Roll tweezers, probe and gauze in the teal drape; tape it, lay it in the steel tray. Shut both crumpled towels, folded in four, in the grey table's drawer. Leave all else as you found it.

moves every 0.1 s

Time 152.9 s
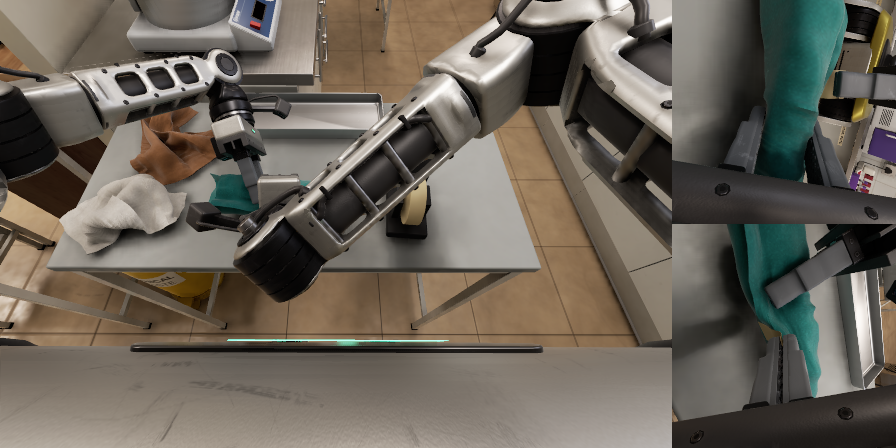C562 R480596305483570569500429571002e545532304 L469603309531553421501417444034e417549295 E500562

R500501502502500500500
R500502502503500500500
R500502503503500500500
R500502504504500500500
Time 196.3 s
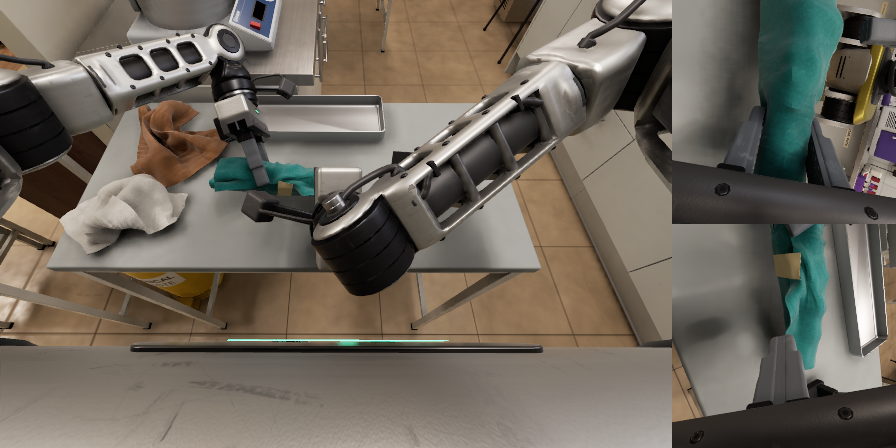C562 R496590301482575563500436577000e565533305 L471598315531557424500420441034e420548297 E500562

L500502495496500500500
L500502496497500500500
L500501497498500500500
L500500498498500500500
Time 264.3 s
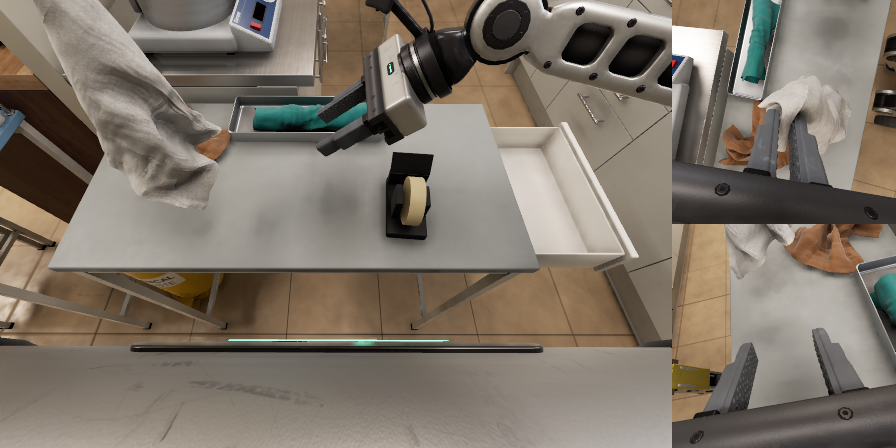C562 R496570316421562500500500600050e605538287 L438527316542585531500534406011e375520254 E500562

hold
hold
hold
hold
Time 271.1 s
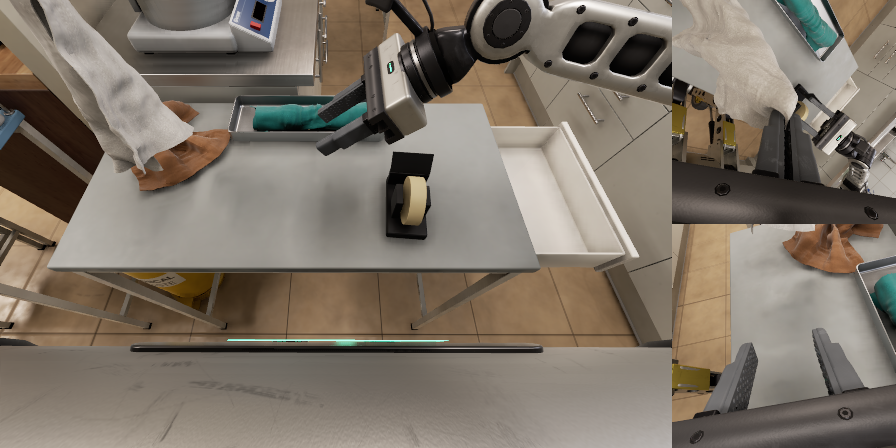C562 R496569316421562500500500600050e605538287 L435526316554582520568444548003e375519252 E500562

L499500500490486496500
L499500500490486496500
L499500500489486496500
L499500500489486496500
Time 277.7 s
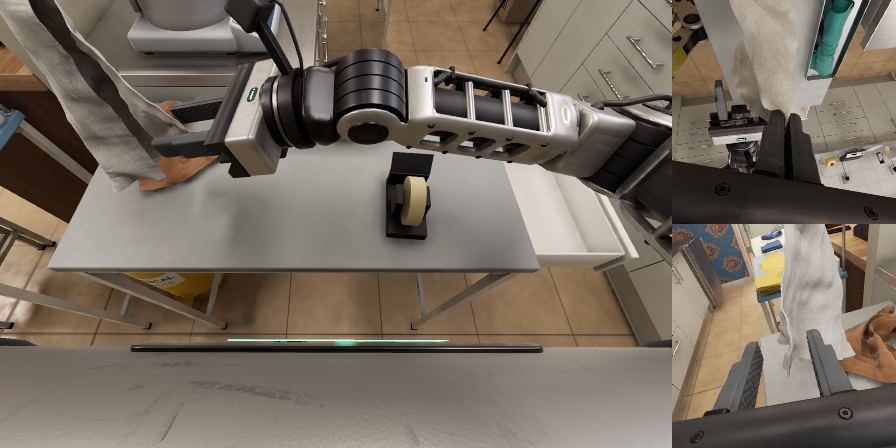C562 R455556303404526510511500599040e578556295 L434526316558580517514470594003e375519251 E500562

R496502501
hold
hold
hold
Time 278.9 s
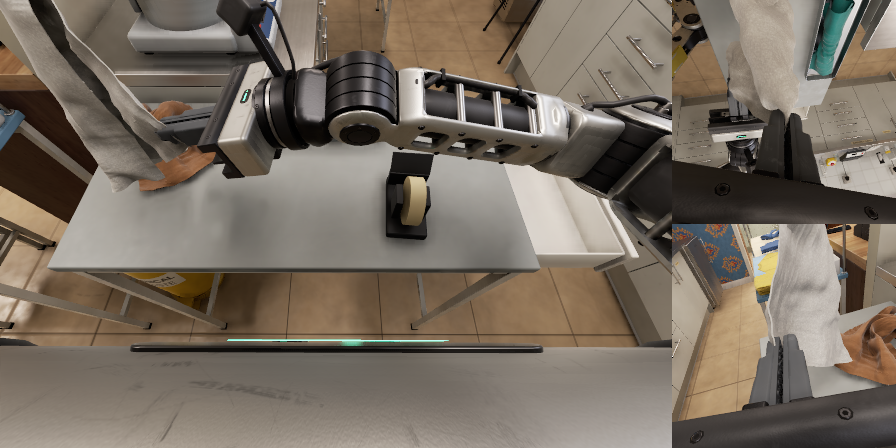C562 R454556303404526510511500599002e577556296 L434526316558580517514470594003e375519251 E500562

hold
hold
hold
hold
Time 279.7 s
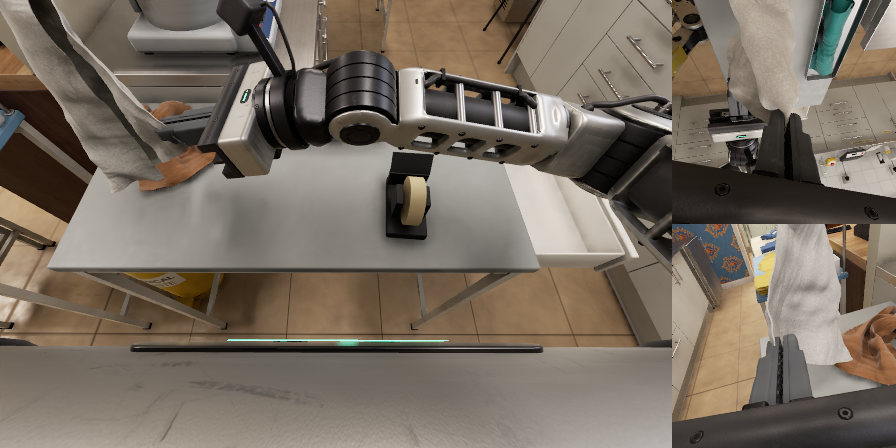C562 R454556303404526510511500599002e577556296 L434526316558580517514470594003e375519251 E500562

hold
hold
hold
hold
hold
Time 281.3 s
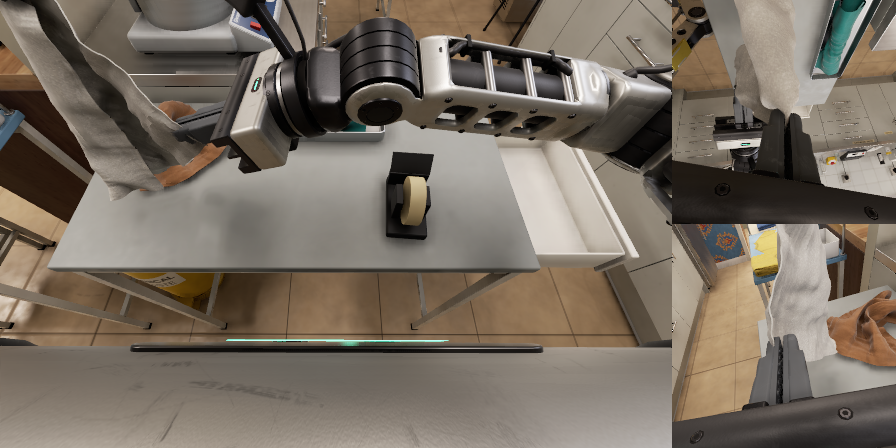C562 R459556302408538509509499600002e581548298 L435528314560579514512473596003e374520250 E500562

R516499497499499490500e509476504 L504507494497499497500
R515498497500499490500e508478503 L504508493497500497500
R515498498500499490500 L504508493497500497500
R516497498499498490500 L504509493497499498500
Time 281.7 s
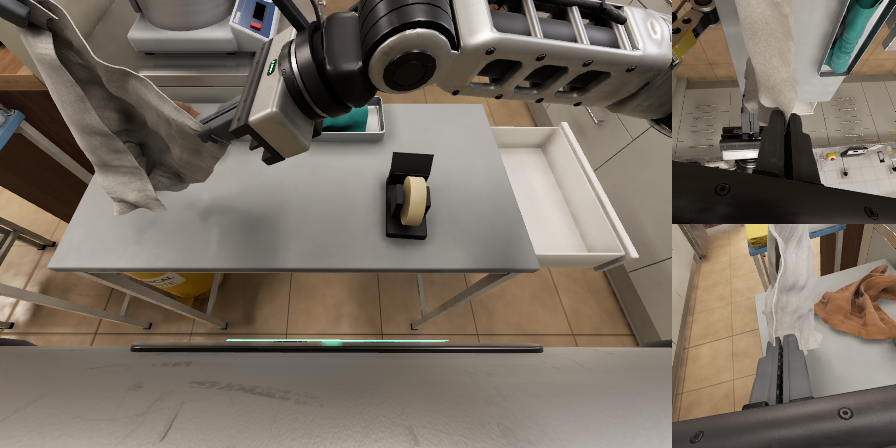C562 R467555301415552507507499600002e584539299 L437532311563577511510477597003e373521247 E500562

R516497498499498489500 L504510493497499498500
R515497498499499489500 L505509493497500497500
R514496498500499490500 L504510492496500497500
R514496499500499490500 L505510493496499497500
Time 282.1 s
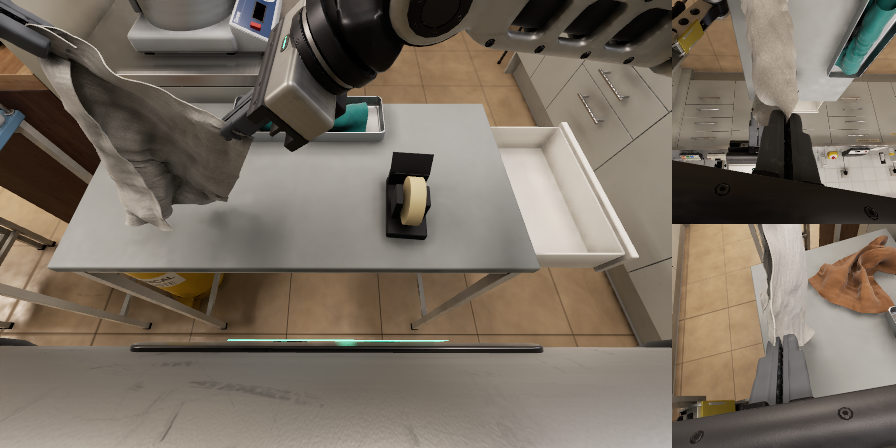C562 R473553300424565505505498600002e586530299 L439536307566574508509482598003e373522244 E500562

R514496499499499490500 L506510493497499497500
R514496499499499490500 L506511492497500498500
R513496499500498489500 L506511492497500498500
R512496499500498489500 L507511492497499497500
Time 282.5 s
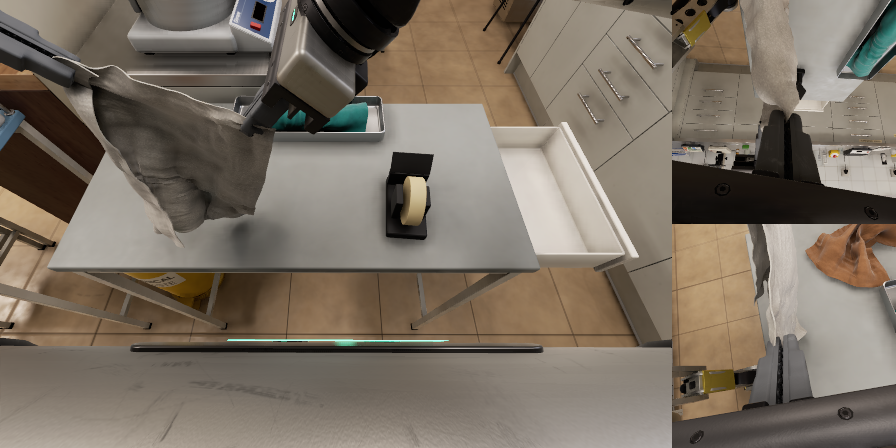C562 R479552300435576503503498600002e586523300 L442541304569572505507486599003e372523241 E500562

R512495498499499490500 L507510492497499497500
R512495498499499490500 L507510493497500497500
R511496499499499490500 L508510493497500498500
R510497499500499491500 L508509493497499498500
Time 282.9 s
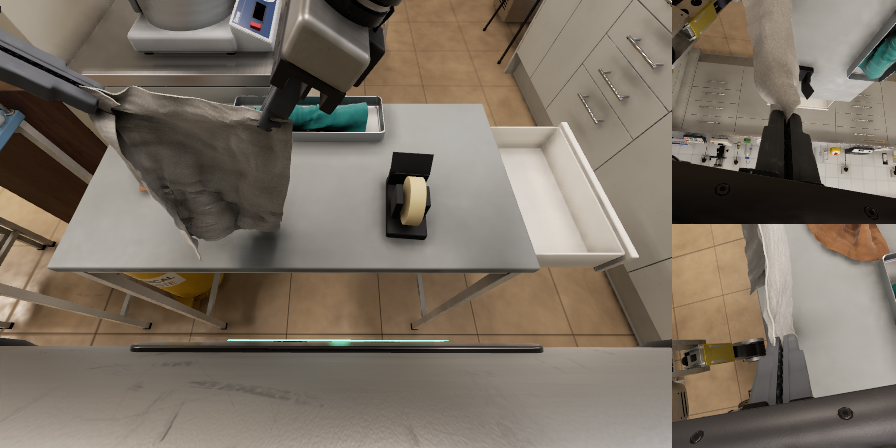C562 R485550299448585501501499600002e585517300 L445546301572569502506490599003e372524238 E500562

R509497499500499491500 L507508493497499498500
R507498499500499493500 L506507495498500498500
R505499499500499495500 L505505497498500498500
R504499499499499496500 L504503498
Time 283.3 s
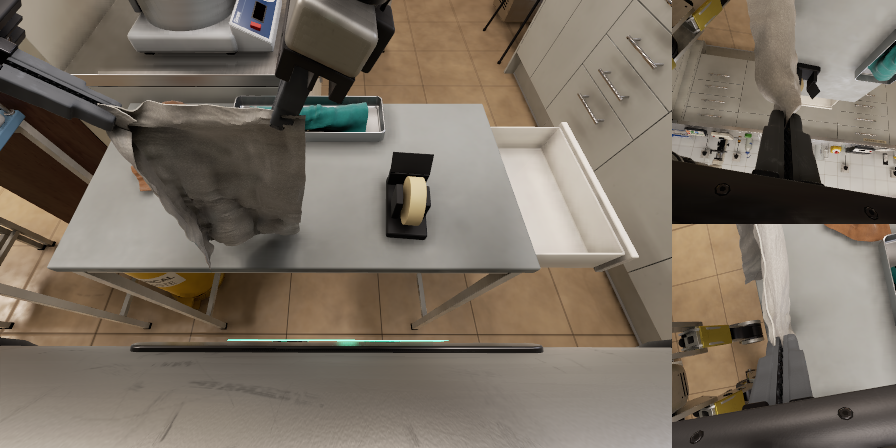C562 R488549299456590500500499600002e583514300 L448548299574567500505493600003e372524237 E500562

R502499500 L502502498
R500500500500500499500
R500500500
hold
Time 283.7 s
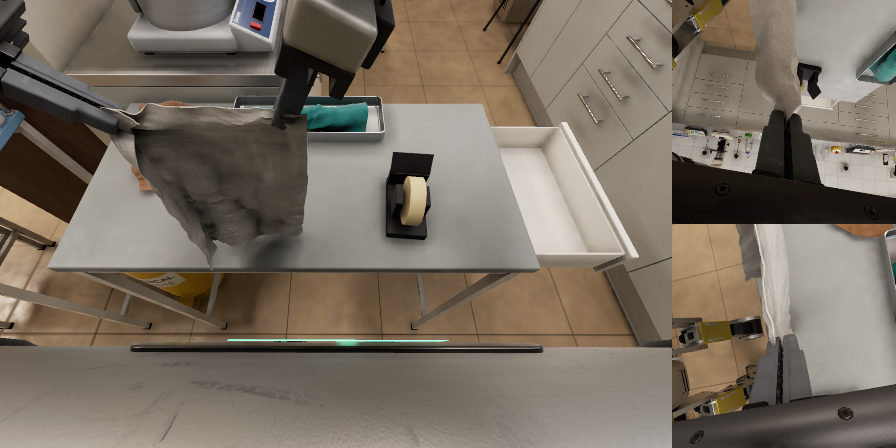C562 R488549299458591500500500600002e582513300 L448549298574567500505493600003e372524237 E500562

hold
hold
hold
hold
hold
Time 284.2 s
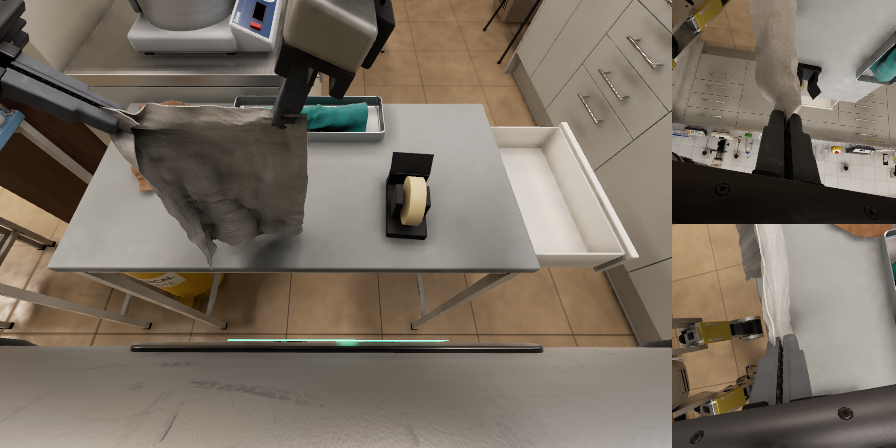C562 R488549299458591500500500600002e582513300 L448549298574567500505493600003e372524237 E500562

hold
hold
L500500500501501500500
L500500500502503501500
L500500500503505502500
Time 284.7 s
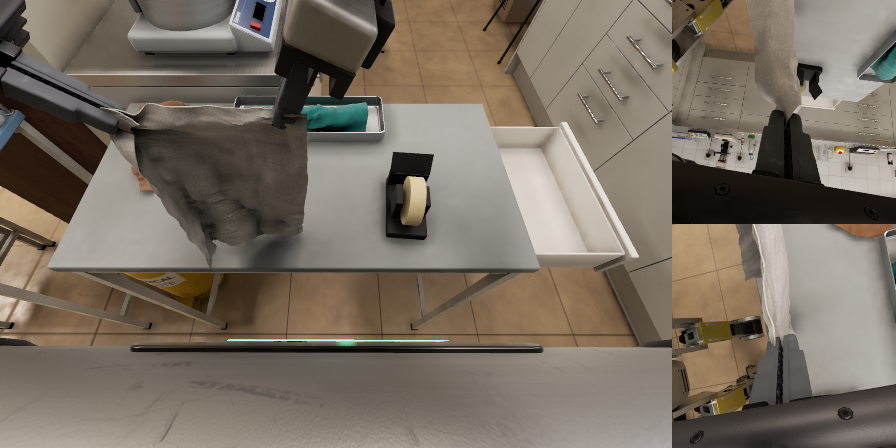C562 R488549299458591500500500600002e582513300 L448549299573568500509491599003e372524237 E500562

R500500501 L500500501505507502500
L500500501508510503500
R500500501 L500500501510513504500
R500500501 L500500501510514505500
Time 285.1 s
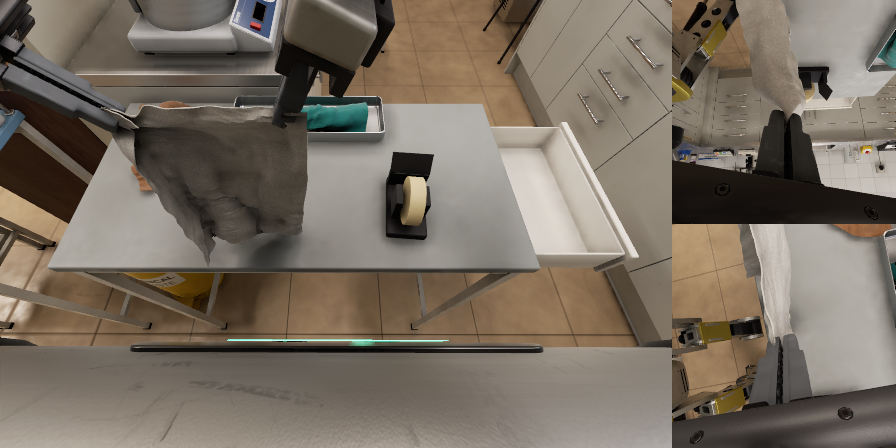C562 R488549299458591500500500600002e582513300 L448549299569572497526480594003e372524241 E500562

R500500501 L500500502510514505500
R500500501 L499500501511515505500
R500500501 L499500501511515505500
R500500501 L500500501510515504500
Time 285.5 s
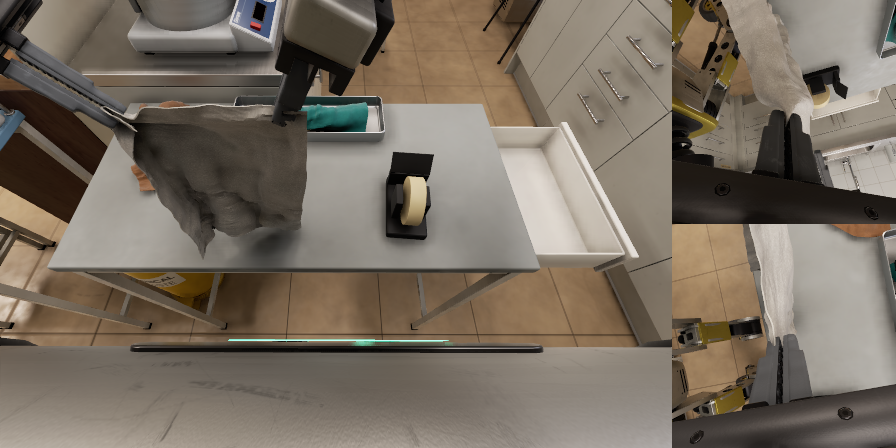C562 R488549300458591500500500600002e582513300 L448549299562578494548468582003e373524246 E500562

Re500501500 L500500501510514504500e502496508
R500500501e501497499 L500500501511514505500
R500500501 L500500501511515505500
L500500501511515505500
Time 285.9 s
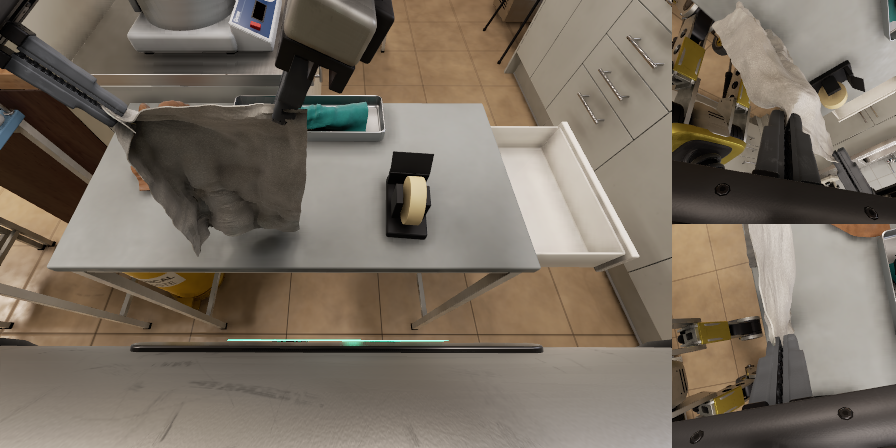C562 R488549300458591500500500600002e582512300 L448549300555583494567460563003e374523249 E500562

R500500502 L499500501511514505500
L500500501510514504500
R500500501 L500500501510515504500
R500500501 L500500501510514505500
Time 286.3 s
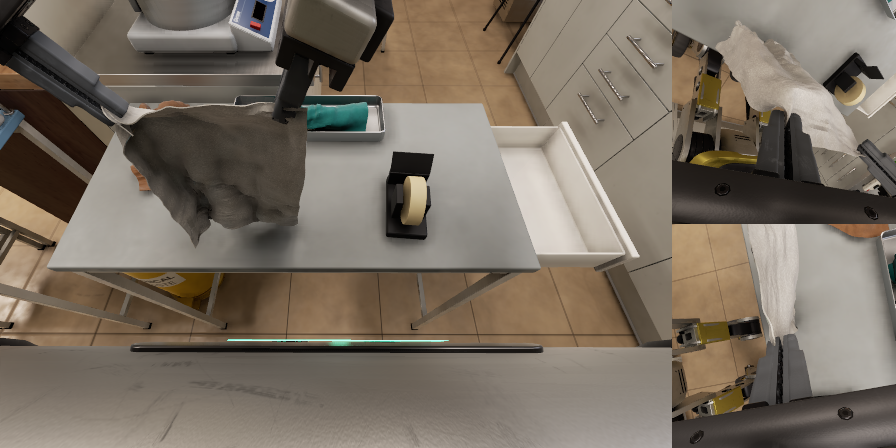C562 R488549300458591500500500600002e582512300 L448549300549587496580457542003e375522252 E500562

R500500501 L500500501510513505500
R500500501 L500500501508511503500
L499500501507509502500
L500500500505506502500
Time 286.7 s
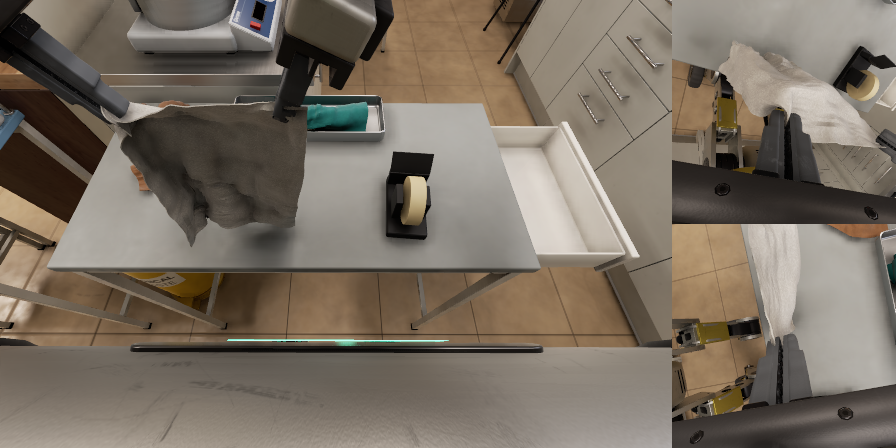C562 R488549301458591500500500600002e582512300 L448549301543590500588458520003e375522253 E500562

L500500500502503502500
L500500500501502501500
hold
hold
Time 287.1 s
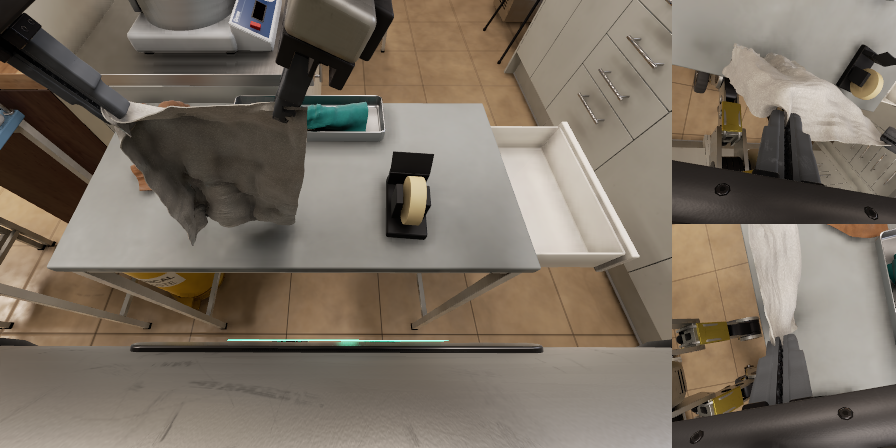C562 R488549301458591500500500600002e582512300 L448549301542591500589459517003e375522254 E500562

hold
hold
hold
hold
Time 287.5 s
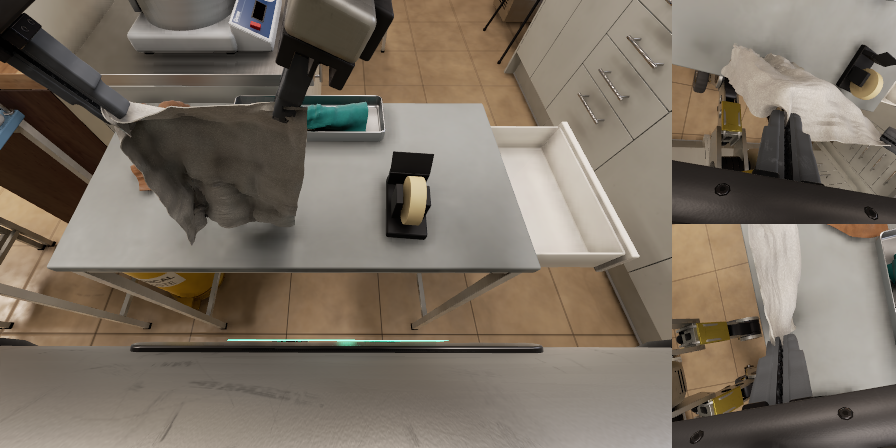C562 R488549301458591500500500600002e582512300 L448549301542591500589459518003e375522254 E500562

hold
hold
R500501498 L500501498
R500502496 L500502496
R500503493 L500504493
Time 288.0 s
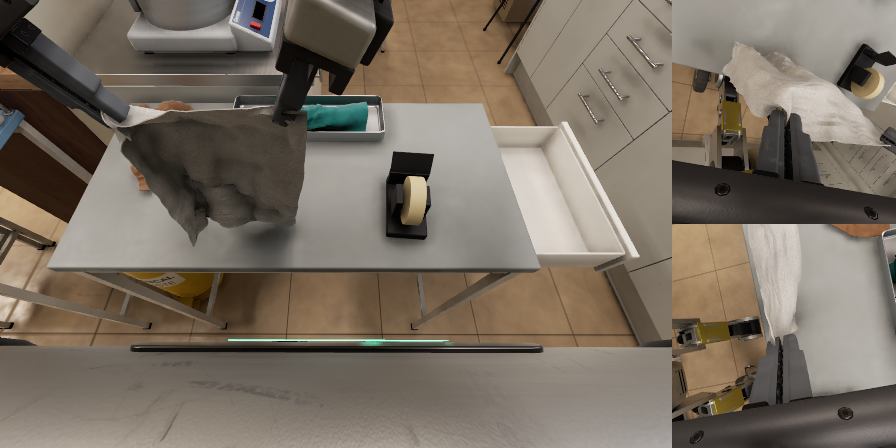C562 R488549300458591500500500600002e582512300 L448549300542591500589459518003e375522253 E500562

R500505490 L500505490
R500507489 L500507489
R500509489 L500509489
R500510492 L500511492500500499500
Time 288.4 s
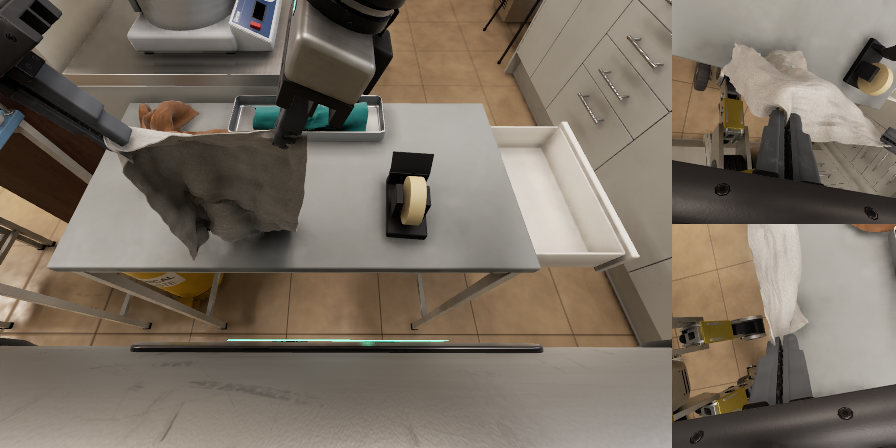C562 R488553295458591500500500600002e582513300 L448553295542591500589458518003e374523249 E500562

R501511496499500499500 L500511497
R501511507 L499511507
R500511516500500498500 L499511516
R500512520 L500511519
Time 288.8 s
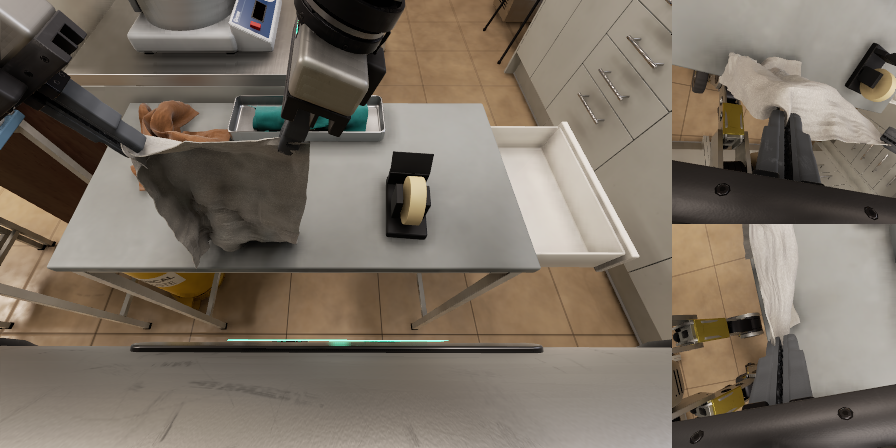C562 R488558299460592500500500600002e582516301 L448558299543590500589458518003e374524249 E500562

R500512519500500498500 L500512519
R500511518500500498500 L500512518
R500512517 L500512518e504501513
R500513517500500498500 L500513518e503501511
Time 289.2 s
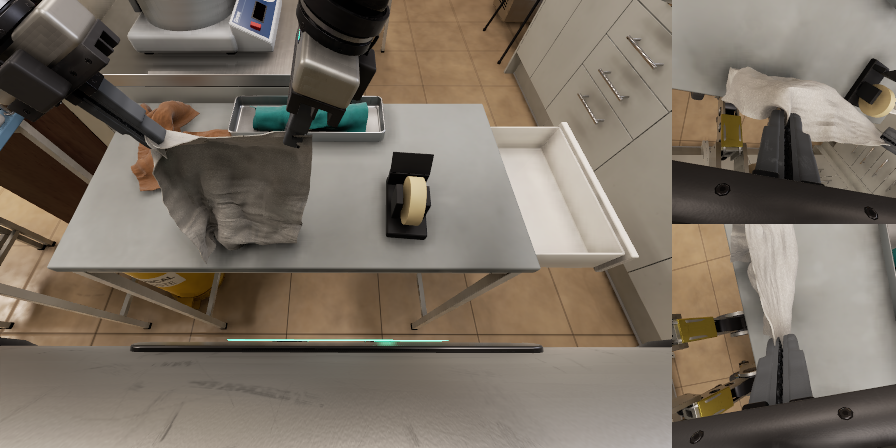C562 R488563307462592499500501600002e581519301 L448563307543590500589458518003e375525255 E500562

R500513517 L500513517e504501511
R500514517501500499500 L500513516
R500513517501500499500 L500513516
R500513516500500499500 L500513516
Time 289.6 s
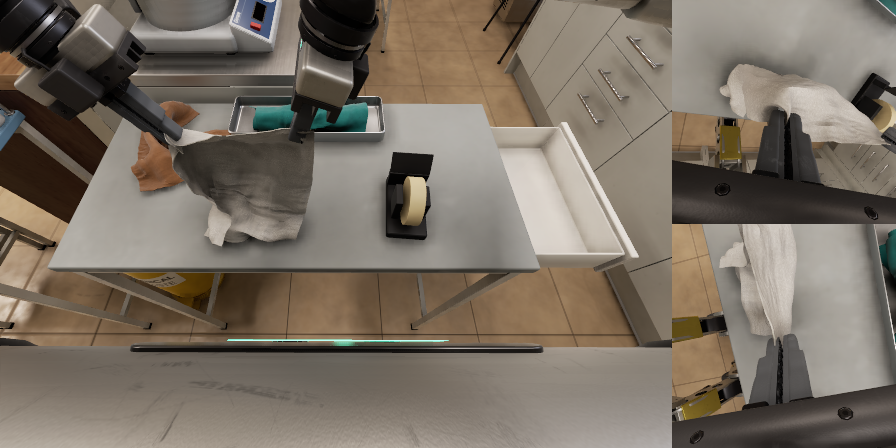C562 R488569315464593500500500600002e579522302 L448570314543590500589458518003e377527259 E500562

R500513516500500499500 L500513517
R500514516500500499500 L500514516
R500514516500500499500e496503501 L500514516
R500514516500500499500 L500514516
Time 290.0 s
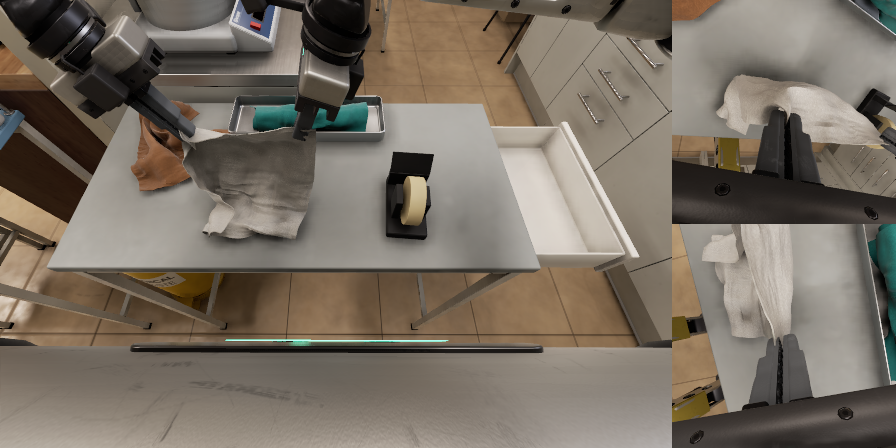C562 R488575322465594500500500600002e577525303 L448576322543590500589458518003e379529264 E500562

R501513516 L500513516
R500513516500500499500 L500513516
R500514516501500498500 L500514515
R500514515 L500514515
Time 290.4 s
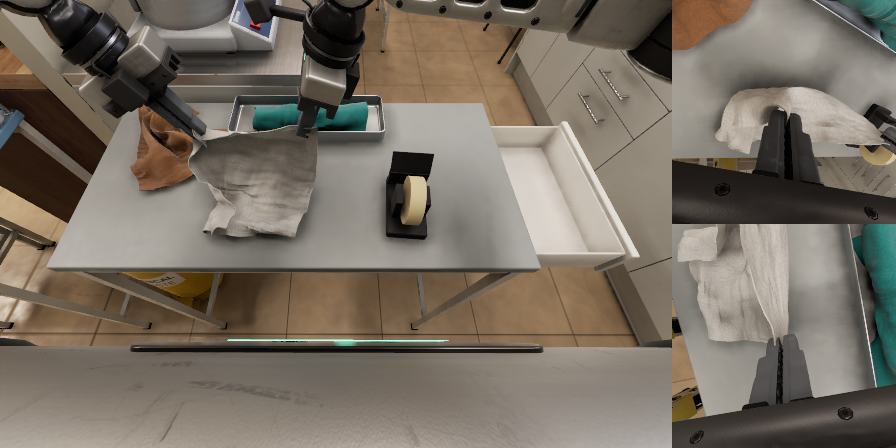C562 R488581329467595500500500600002e574527304 L448582329543590500589458518003e382531269 E500562

R500513514500500499500 L500513514
R500511513 L500511513e506500509
R500510511500500499500 L500510511
R500508508 L500507508
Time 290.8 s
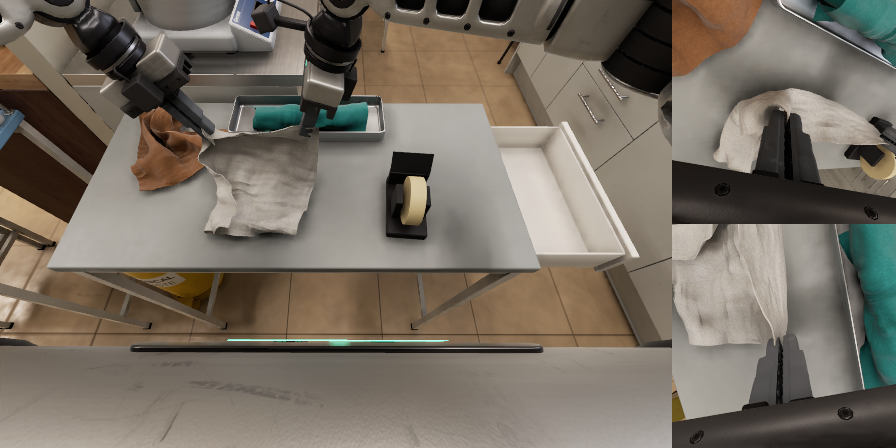C562 R488587334469595500500500600002e571530304 L448587334543590500589458518003e385532273 E500562

R500505506 L500506506
R500503504 L500504505
R500502503 L500503503
R500501501
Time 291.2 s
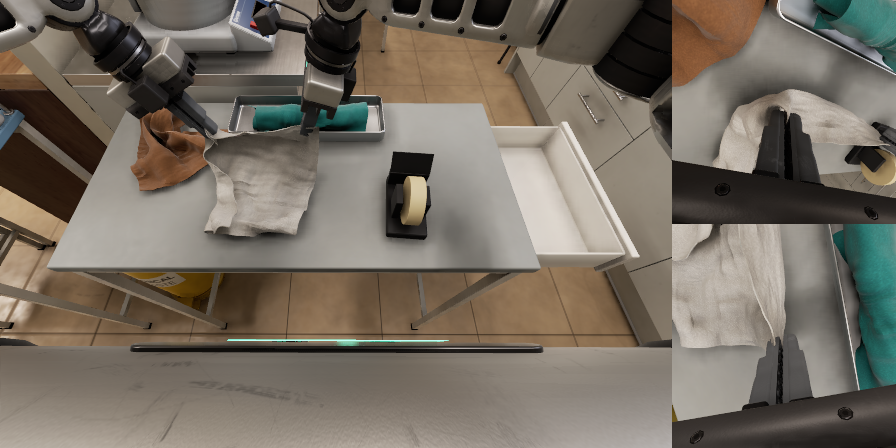C562 R488588336469595500500500600002e570531304 L448588336543590500589458518003e386533275 E500562

hold
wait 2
R501497500 L500497499
R501494499 L500493499500501500500
R501488498 L501486498501502500500
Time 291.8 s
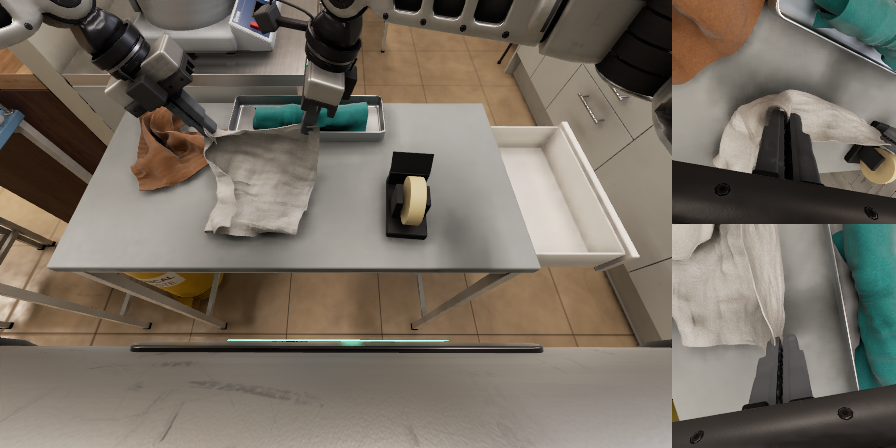C562 R488587336469595500500500600002e570531304 L448587336543590500589458517003e386533274 E500562

R501482497500499501500 L502481497501503501500
R502477498 L502477498501503501500
R503475499500500501500 L503475499502504500500
R503474500500500502500e507486499 L503474500503506500500
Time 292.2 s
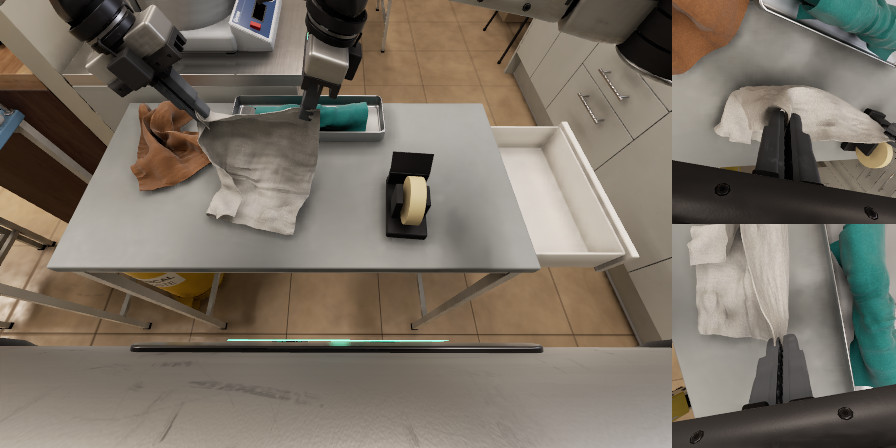C562 R489577335467594500500500600002e572527304 L449577335542591500590458512003e386530274 E500562

R504475500500500502500 L503474500503507501500
R504474503500500502500 L504474503503508502500
R504475505 L504475506504509503500
R504475508500500501500 L505474508504510503500
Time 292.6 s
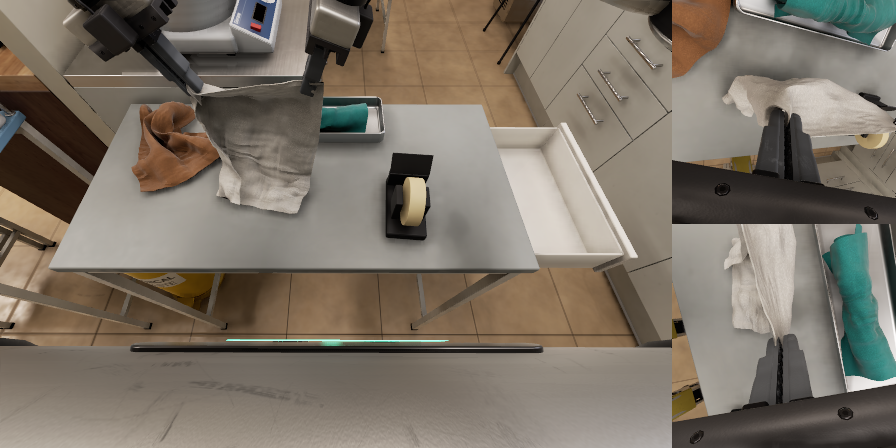C562 R491565341465594500500500600002e574521308 L451565341540592500592460498003e388525282 E500562

R504475508500500502500 L505475508504511502500
R505475508 L504476508504511502500
R505476508 L504476508505511503500
R504478508 L504478508504510503500
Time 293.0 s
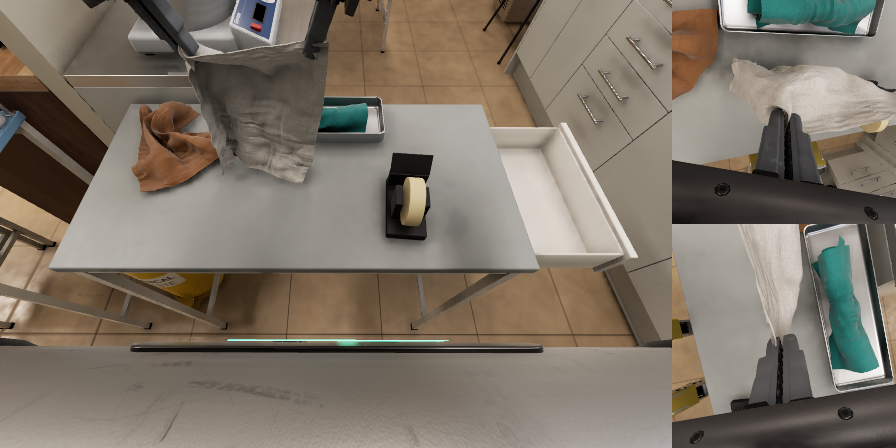C562 R492554345463593500500500600002e574517308 L453554345536593500591464480003e392520288 E500562

R504481508e498488498 L503482507503509502500
R504487506 L502487506502506501500e506491504
R502492503 L501492504502504501500e504493503
R501496501
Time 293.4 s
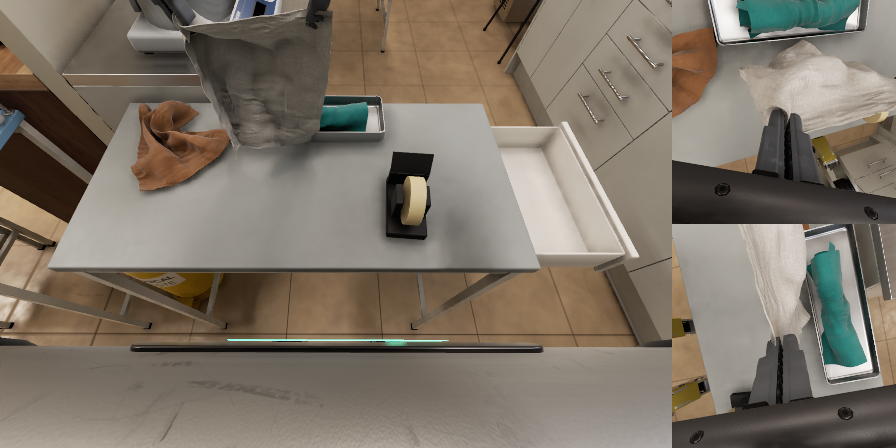C562 R493548342463593500500500600002e572513303 L454548342534594500590467470003e396518285 E500562

L499500500
hold
hold
hold
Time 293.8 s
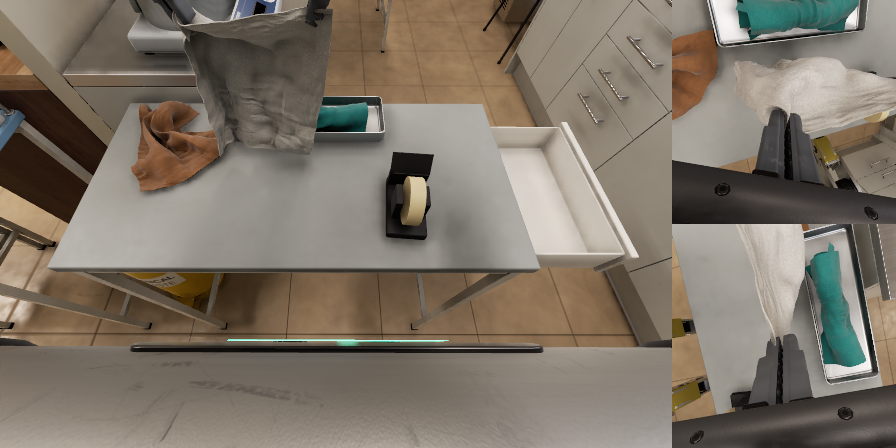C562 R493548342463593500500500600002e572513303 L454548342534594500589467469003e396518286 E500562

hold
hold
hold
hold
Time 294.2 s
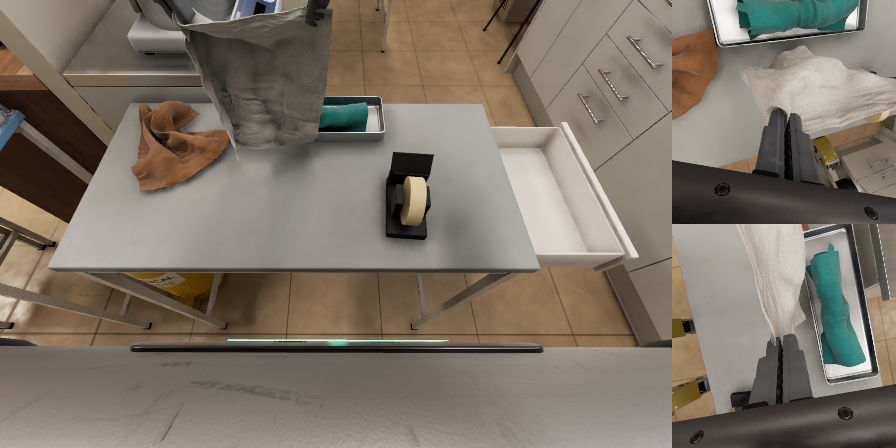C562 R493548342463593500500500600002e572513303 L454548342534594500589467469003e396518286 E500562

hold
hold
hold
hold
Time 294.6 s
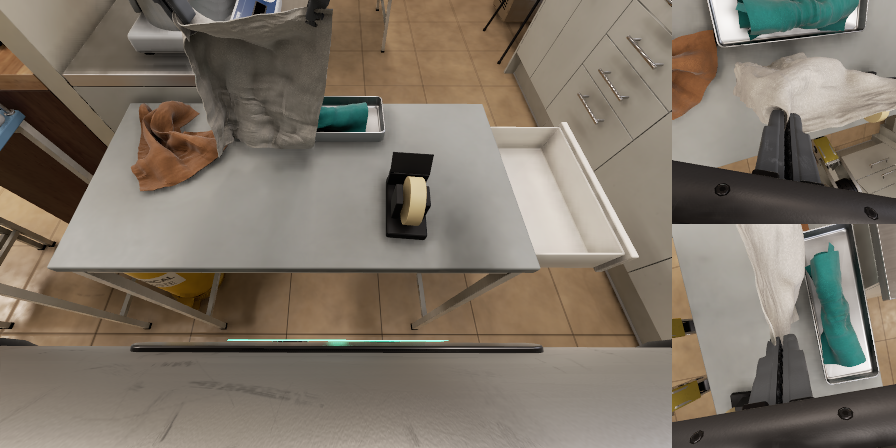C562 R493548342463593500500500600002e572513303 L454548342534594500589467469003e396518286 E500562

hold
hold
hold
hold
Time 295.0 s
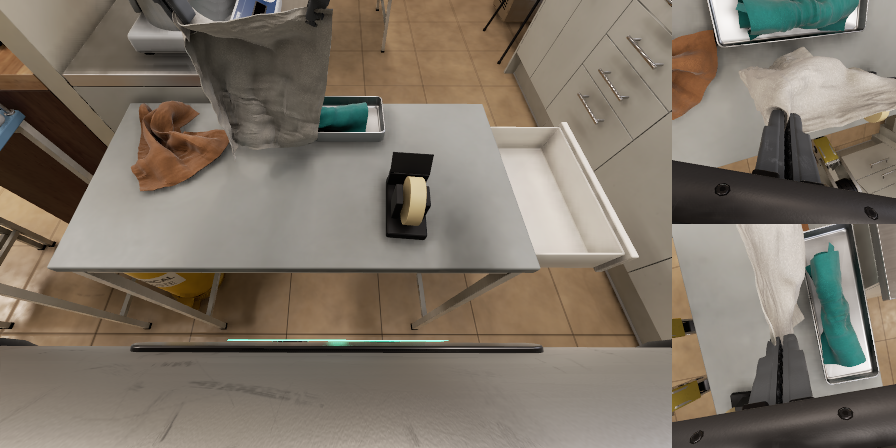C562 R493548342463593500500500600002e572513303 L454548342534594500589467469003e396518286 E500562

hold
hold
hold
hold
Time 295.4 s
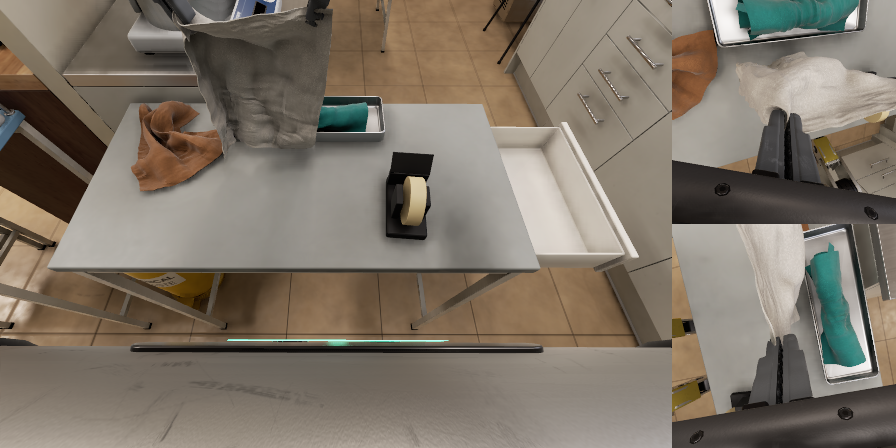C562 R493548342463593500500500600002e572513303 L454548342534594500589467469003e396518286 E500562

hold
hold
hold
hold
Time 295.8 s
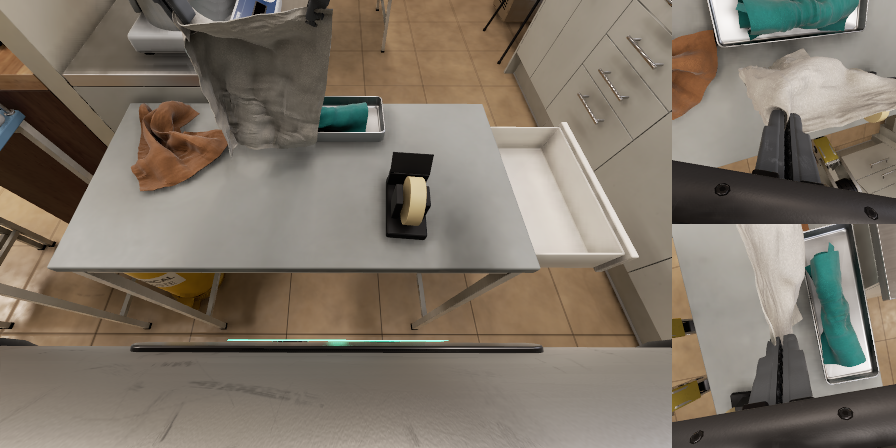C562 R493548342463593500500500600002e572513303 L454548342534594500589467469003e396518286 E500562

hold
hold
hold
R500502501 L498502500
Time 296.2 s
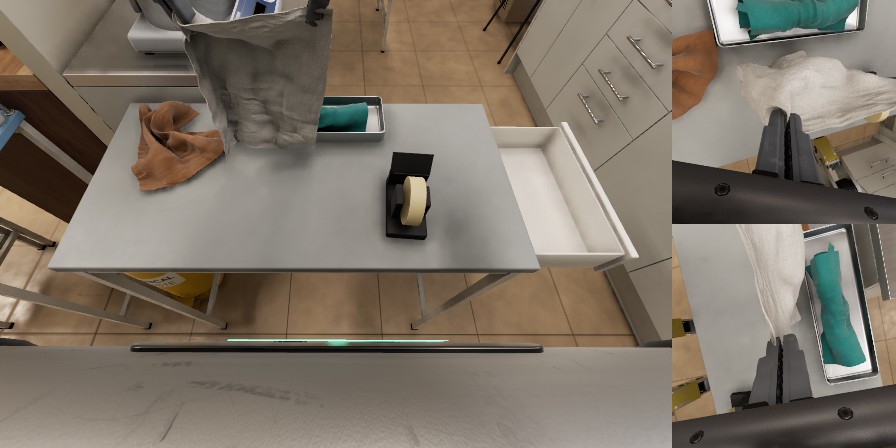C562 R493548342463593500500500600002e572513303 L454548342534594500589467469003e396518286 E500562

R498504502 L496504501
R495506502 L493506502499499500500
R494508503 L491508502499498500500
R494510503 L491511502
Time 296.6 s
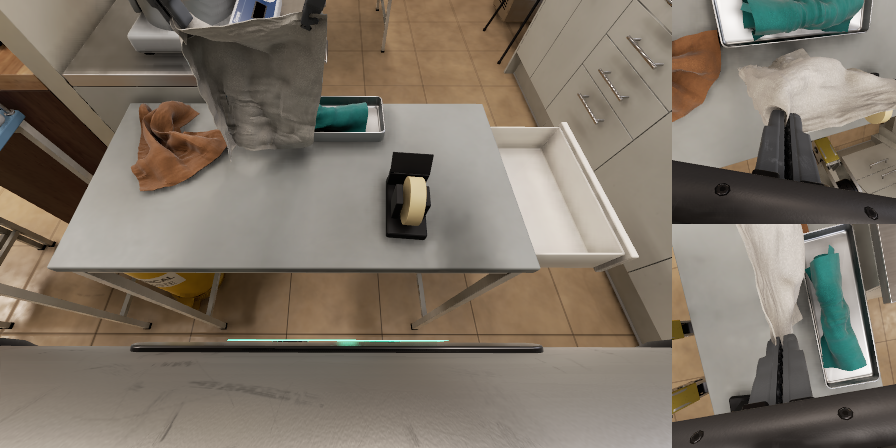C562 R491550343463593500500500600002e570514304 L452550343534594500590467470003e395519285 E500562

R495512503 L492513502499498501500
R498513503 L495513502499497501500
R502513502 L499513501499497500500
R509512500 L506512499498496500500
